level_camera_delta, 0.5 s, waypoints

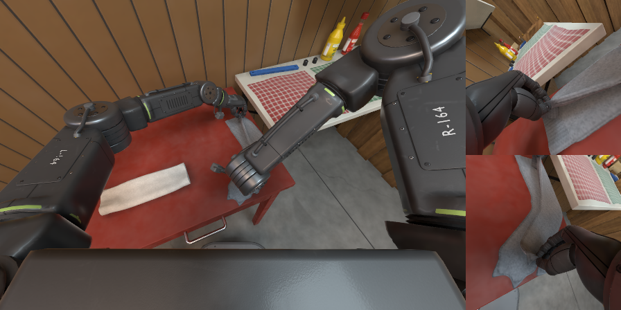R 47 493 202, -11 97 -20, 50 23 84, 0, tips 13 37 102, 17 48 105, 3 47 104, -10 43 102, -23 45 92. L 30 491 503, 18 98 10, -87 21 -45, 0, tips 14 -37 102, 17 -48 105, 4 -48 104, -10 -44 102, -23 -45 92. Base. Head 0 57. Camera 1347, 0 84 54, 100 0 0

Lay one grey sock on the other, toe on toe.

R470530498513500494517t500486502i500508500m500510501r500515500l500510500 L472532498500500500519t499515502i500492500m499491501r500488500l500489500 B500500500 E500500
